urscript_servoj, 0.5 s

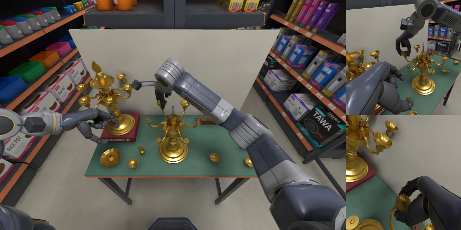R joints 2 71 -57 76 35 -89 41, 577 52 253, -1 -1 -100, 97 26 -1, 32, tips 15 23 125, 24 69 125, 6 70 125, -10 41 65, -21 39 58. L joints 90 64 -70 118 103 -71 5, 386 212 292, -6 -52 -85, -90 40 -18, 32, tips 15 -14 124, 15 -79 125, 6 -43 74, -10 -40 66, -21 -39 59. Torso joints 591. Base. Head 0 47. Camera 113 2 672, 68 0 -73, 0 -100 0
servoj([0.0305, 1.2456, -0.9887, 1.3247, 0.6140, -1.5495, 0.7160]) # right
rq_move(171) # right
set_thumb([0.015, 0.023, 0.125]) # right
set_index([0.024, 0.069, 0.125]) # right
set_middle([0.006, 0.070, 0.125]) # right
set_ring([-0.010, 0.041, 0.065]) # right
set_little([-0.021, 0.039, 0.058]) # right
servoj([1.5788, 1.1162, -1.2252, 2.0522, 1.8064, -1.2414, 0.0825]) # left
rq_move(170) # left
set_thumb([0.015, -0.014, 0.124]) # left
set_index([0.015, -0.079, 0.125]) # left
set_middle([0.006, -0.043, 0.074]) # left
set_ring([-0.010, -0.040, 0.066]) # left
set_little([-0.021, -0.039, 0.059]) # left
set_torso([0.591])
set_base([0.000, 0.000, 0.0000])
set_head([-0.0012, 0.8187])

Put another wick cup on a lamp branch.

rq_move(152) # right
set_thumb([0.015, 0.018, 0.125]) # right
set_index([0.024, 0.073, 0.125]) # right
set_middle([0.006, 0.074, 0.125]) # right
